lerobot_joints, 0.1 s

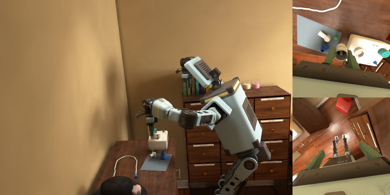R joints 153 27 -82 100 -49 107 -98, 353 -94 321, 0 0 -100, 0 -100 0, 110. L joints -20 107 58 100 104 -100 43, 436 463 147, -1 0 -100, 31 -95 -1, 37. Torso joints 435. Base. Camera -314 1994 837, 43 -87 -25, -90 -42 -10
{"right_j1.pos": 153.0, "right_j2.pos": 26.9, "right_j3.pos": -81.6, "right_j4.pos": 100.0, "right_j5.pos": -49.0, "right_j6.pos": 107.1, "right_j7.pos": -97.8, "right_grip.pos": 100, "left_j1.pos": -20.4, "left_j2.pos": 107.1, "left_j3.pos": 57.6, "left_j4.pos": 100.4, "left_j5.pos": 104.3, "left_j6.pos": -100.1, "left_j7.pos": 43.1, "left_grip.pos": 33, "t1.pos": 434.7, "forward.pos": 0.0, "left.pos": 0.0, "turn_left.pos": 0.0}

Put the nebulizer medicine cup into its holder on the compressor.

{"right_j1.pos": 153.0, "right_j2.pos": 27.0, "right_j3.pos": -81.6, "right_j4.pos": 100.0, "right_j5.pos": -49.0, "right_j6.pos": 107.0, "right_j7.pos": -97.8, "right_grip.pos": 100, "left_j1.pos": -20.0, "left_j2.pos": 113.0, "left_j3.pos": 57.2, "left_j4.pos": 101.5, "left_j5.pos": 108.8, "left_j6.pos": -97.6, "left_j7.pos": 64.5, "left_grip.pos": 30, "t1.pos": 434.7, "forward.pos": 0.1, "left.pos": -0.1, "turn_left.pos": 0.0}
